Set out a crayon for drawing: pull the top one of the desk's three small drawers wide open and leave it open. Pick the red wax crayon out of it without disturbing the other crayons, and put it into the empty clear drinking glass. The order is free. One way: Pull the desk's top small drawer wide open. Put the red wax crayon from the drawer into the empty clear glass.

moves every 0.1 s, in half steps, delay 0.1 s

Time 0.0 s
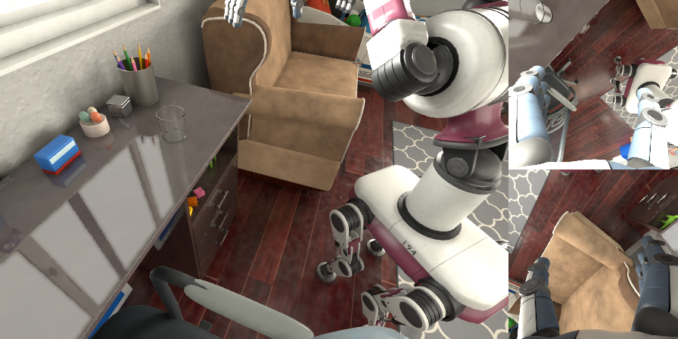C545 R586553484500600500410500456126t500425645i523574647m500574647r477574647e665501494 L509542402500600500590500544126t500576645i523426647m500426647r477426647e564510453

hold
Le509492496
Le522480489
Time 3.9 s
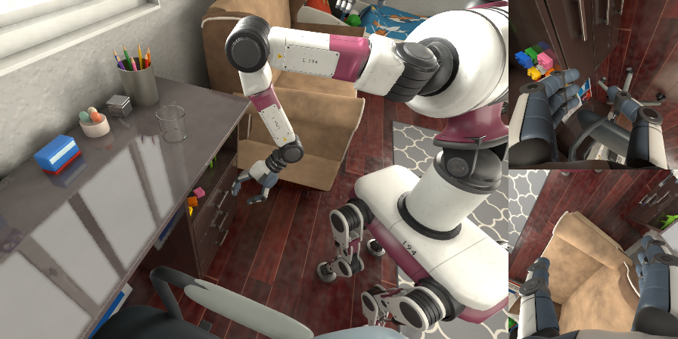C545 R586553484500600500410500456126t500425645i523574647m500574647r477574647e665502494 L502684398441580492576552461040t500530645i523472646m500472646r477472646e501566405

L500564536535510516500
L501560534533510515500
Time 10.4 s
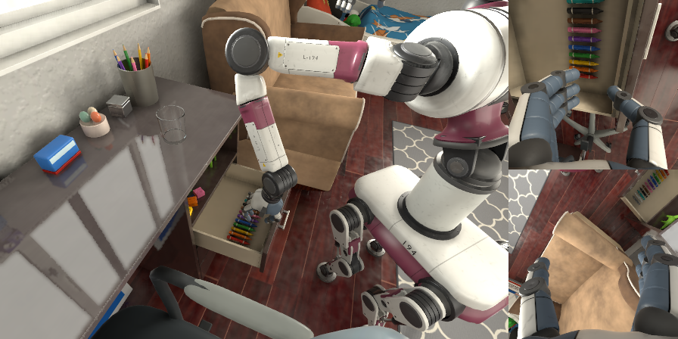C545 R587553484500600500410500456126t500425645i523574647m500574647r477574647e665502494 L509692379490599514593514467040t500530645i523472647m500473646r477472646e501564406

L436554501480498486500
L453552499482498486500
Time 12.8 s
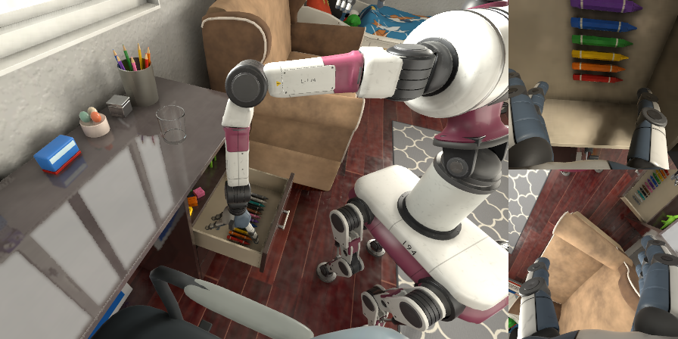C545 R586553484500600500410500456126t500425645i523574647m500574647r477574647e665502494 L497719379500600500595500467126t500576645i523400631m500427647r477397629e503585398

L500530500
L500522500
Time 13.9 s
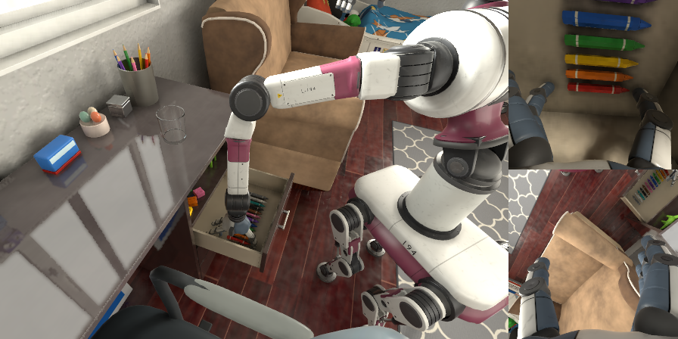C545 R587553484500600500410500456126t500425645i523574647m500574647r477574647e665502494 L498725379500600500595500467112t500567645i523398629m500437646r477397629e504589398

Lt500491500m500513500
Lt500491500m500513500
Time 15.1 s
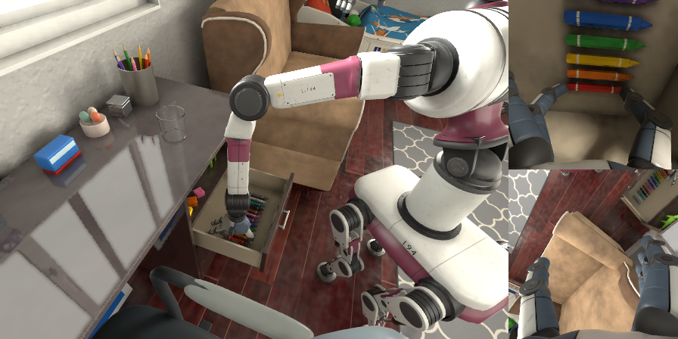C545 R587553484500600500410500456126t500425645i523574647m500574647r477574647e665502494 L497724379499600500595501467076t500549645i523398629m500456646r477397629e504589398

Lt500492500i500506505m500515499r500506505
L502500501i500506505r500506505
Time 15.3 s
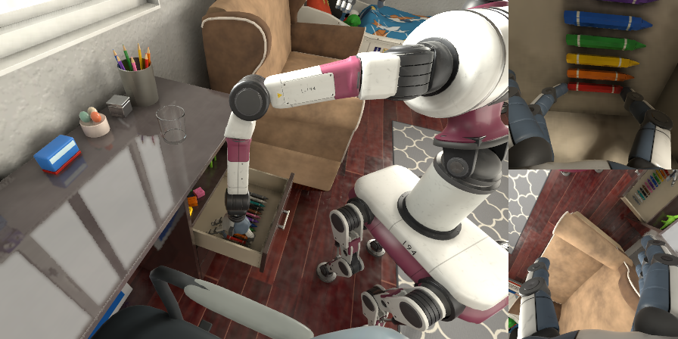C545 R587553484500600500410500456126t500425645i523574647m500574647r477574647e665502494 L497724379500600500595501467074t500549645i523401632m500457646r477401632e504589398

L500494500t500490500i500506505m500516499r500506505
L500482500i500506505r500506505
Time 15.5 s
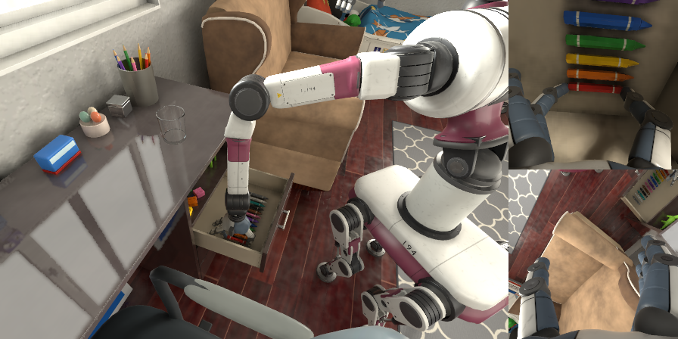C545 R586553484500600500410500456126t500425645i523574647m500574647r477574647e665502494 L497724379500600500595501467073t500549645i523404635m500458646r477404635e504589398

L502470501i500507505r500507505
L500460500i500507504r500507505
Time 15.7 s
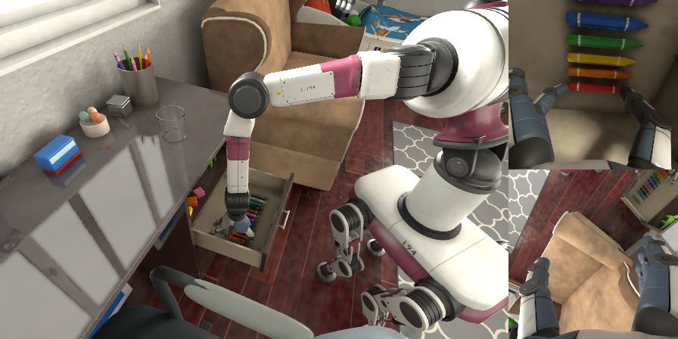C545 R587553484500600500410500456126t500425645i523574647m500574647r477574647e665502494 L497721379500600500595501467073t500549645i523408638m500458646r477407637e503586398

L501454498i500506504r500504503
L501464498i500506504r500504502
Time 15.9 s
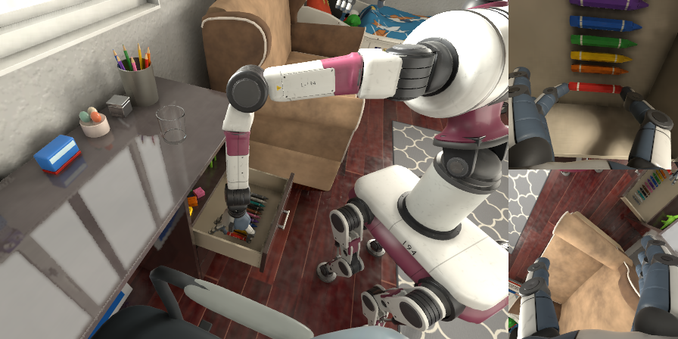C545 R586553484500600500410500456126t500425645i523574647m500574647r477574647e665502494 L497715379499600500595501467073t500549645i523412640m500458646r477411640e502580397

L502482501i500507504r500501501
Li500503502
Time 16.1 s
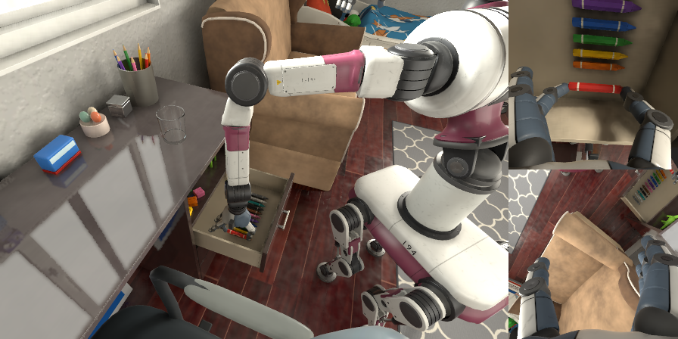C545 R586553484500600500410500456126t500425645i523574647m500574647r477574647e665502494 L497714379500600500595501467073t500549645i523417643m500458646r477412641e501578397

Lr500502501
Li500501500r500501500
L504484497502498501500i500500499
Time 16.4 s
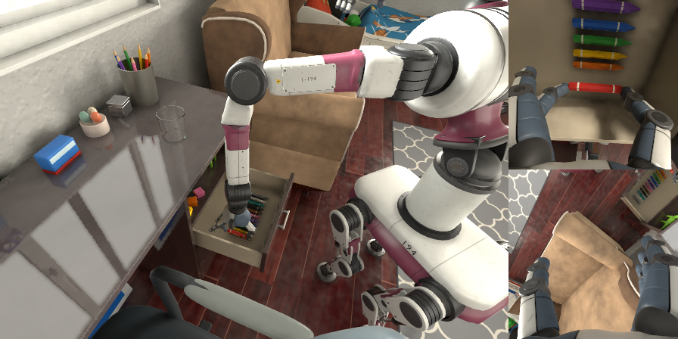C545 R586553484500600500410500456126t500425645i523574647m500574647r477574647e665502494 L497714379500600500595500467073t500549645i523416643m500458646r477414642e501578397

L513456493505496503500r500502501
L522428489508494502500i500502501r500505502
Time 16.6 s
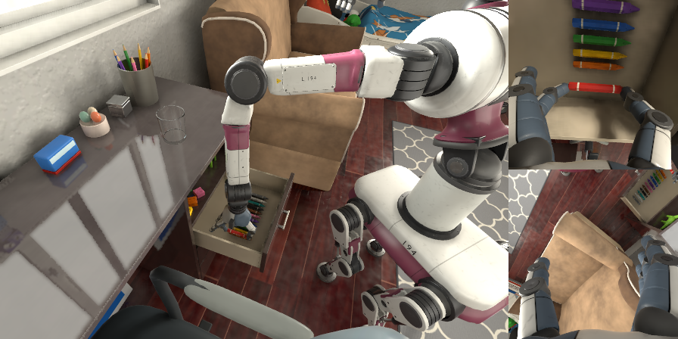C545 R586553484500600500410500456126t500425645i523574647m500574647r477574647e665502494 L499709378499600502595502469073t500549645i523417643m500458646r477414641e501574398

L526410484508492502500i500505502e496424507
L529400479508490502500
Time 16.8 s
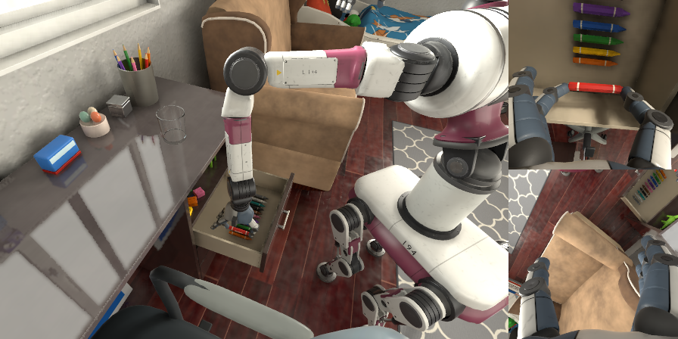C545 R586553484500600500410500456126t500425645i523574647m500574647r477574647e665502494 L501702377498600504596503471073t500549645i523418643m500458646r477417643e500566399

L528396476505488503500r500504502
L527394473504486502500
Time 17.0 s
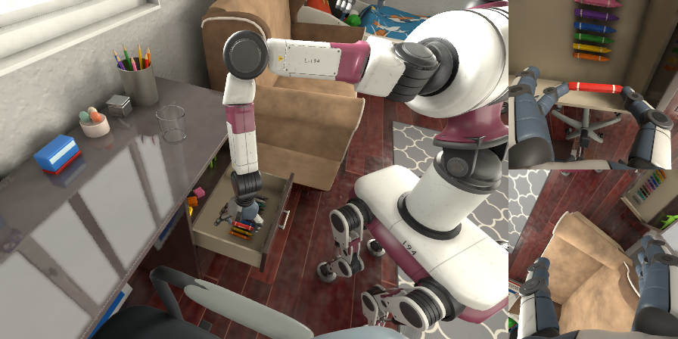C545 R586553484500600500410500456126t500425645i523574647m500574647r477574647e665502494 L504688374496600507597505476073t500549645i523422645m500458646r477419644e501557400

L524394472503484499500
L520394470501482498500e519422523
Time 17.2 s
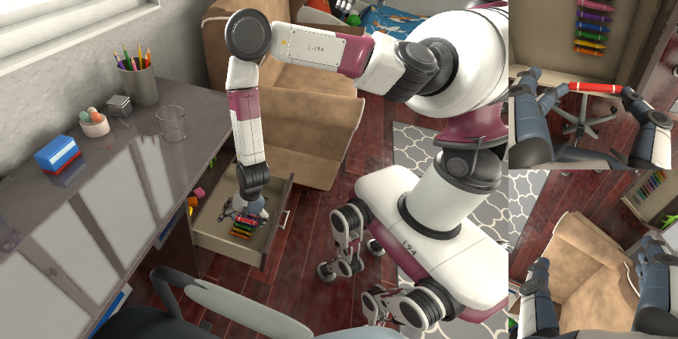C545 R586553484500600500410500456126t500425645i523574647m500574647r477574647e665502494 L506680372495600508598506480073t500549645i523422645m500458646r477421645e502548401

L515392467498482499500e525438549
L510392467498480499500e527456566
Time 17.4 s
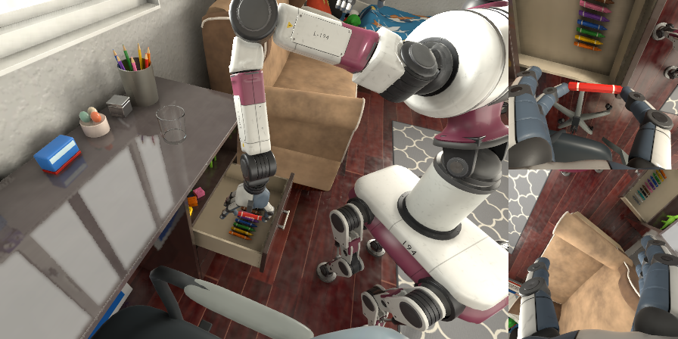C545 R586553484500600500410500456126t500425645i523574647m500574647r477574647e665502494 L508668368495600508599506487073t500549645i523422645m500458646r477422645e505541406

L502392470496478498500e531464567
L495392470496478498500e532474570
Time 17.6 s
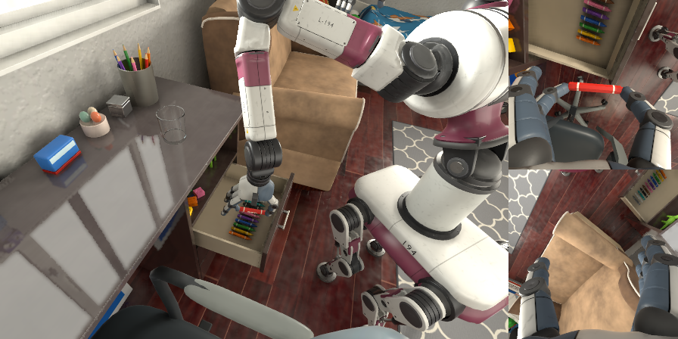C545 R586553484500600500410500456126t500425645i523574647m500574647r477574647e665502494 L509657365494600507600506494073t500549645i523422645m500458646r477422645e508536413

L486392470495478497500e532482566
L470398476493478496500
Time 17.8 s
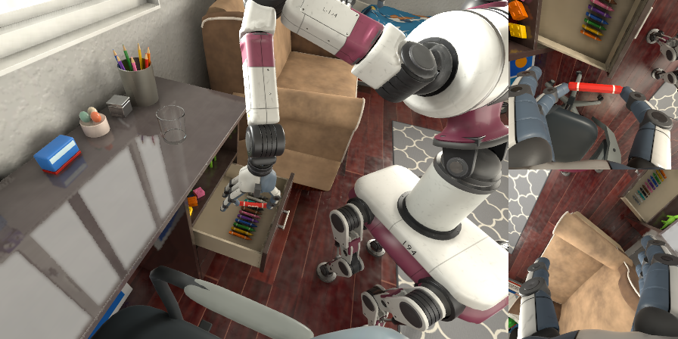C545 R587553484500600500410500456126t500425645i523574647m500574647r477574647e665501494 L507642361494600504600506504073t500549645i523422645m500458646r477422645e511534420

L451406482494478495500
L433418490496480495500
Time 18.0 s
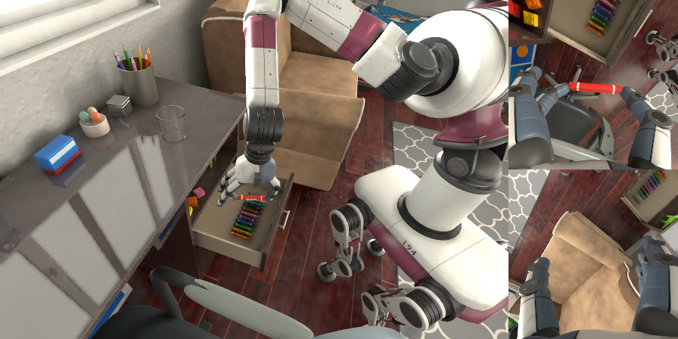C545 R586553484500600500410500456126t500425645i523574647m500574647r477574647e665502494 L503632359495600501599504512073t500549645i523422645m500458646r477422645e514532425

L415434499496484495500
L402454511497488496500
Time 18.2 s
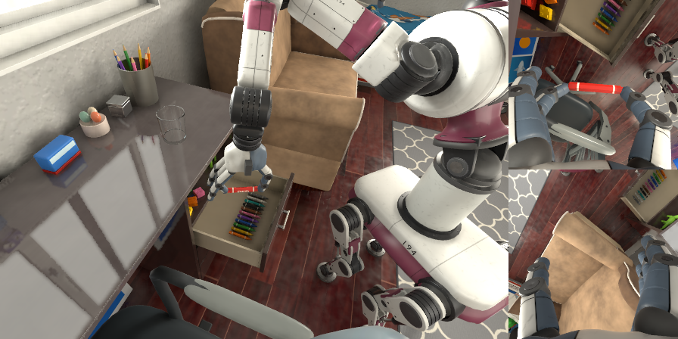C545 R587553484500600500410500456126t500425645i523574647m500574647r477574647e665501494 L496626358496600500598504517073t500549645i523422645m500458646r477422645e516532427

L398474520499492497500
L405492523501496498500
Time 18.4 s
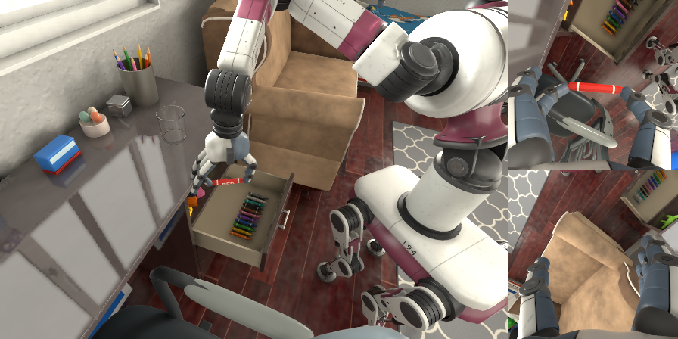C545 R586553484500600500410500456126t500425645i523574647m500574647r477574647e665502494 L483621361498600499598502522073t500549645i523422645m500458646r477422645e515534428

L418504523501498498500
L436516519501500498500e487518486
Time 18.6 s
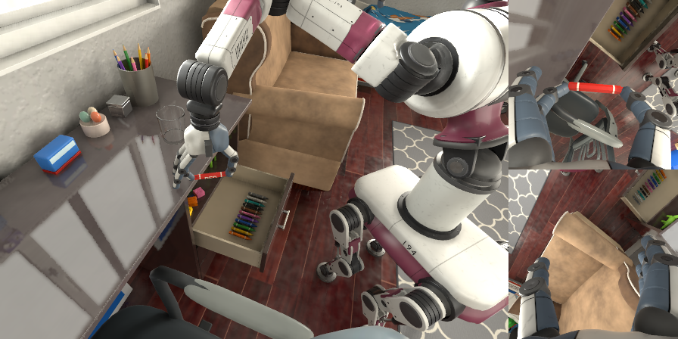C545 R586553484500600500410500456126t500425645i523574647m500574647r477574647e665502494 L476621362499600500597501523073t500549645i523422645m500458646r477422645e513537427

L457526514
L476530508
